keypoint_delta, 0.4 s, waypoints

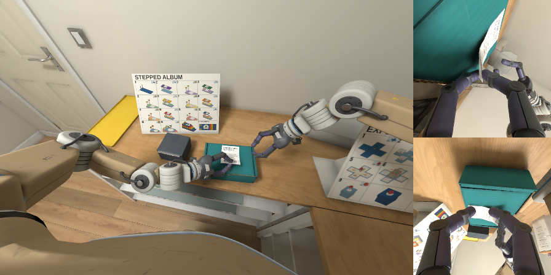R 193 454 319, -49 86 12, -12 8 -99, 21, tips 0 -19 146, 0 19 147. L 90 479 270, 84 37 40, 7 -81 59, 0, tips 0 6 145, 0 -7 146. Base. Head 12 50. Camera 573, 0 77 64, 100 0 0

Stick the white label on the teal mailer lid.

R500500500501500504500500495t500500500i500500500 L498500500t500493497i500510495 B500500500
